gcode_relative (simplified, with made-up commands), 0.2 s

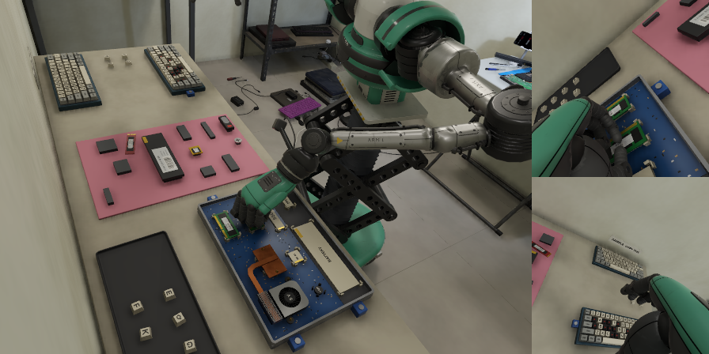R 488 -87 291, 0 0 -100, 100 0 0, 96, tips 15 -12 123, 21 106 124, 4 106 125, -13 107 122, -28 104 102. L 432 437 20, 2 1 -100, -94 -34 -2, 0, tips 17 -36 105, 19 -57 106, 6 -44 74, -10 -40 66, -22 -39 60. Base. Camera 568 937 620, -21 -71 -67, -98 16 14

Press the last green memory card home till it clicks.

T2 G91 G1 X-0.1 Y0.0 Z-6.6 A0.0 B0.0 C0.0 S1.6
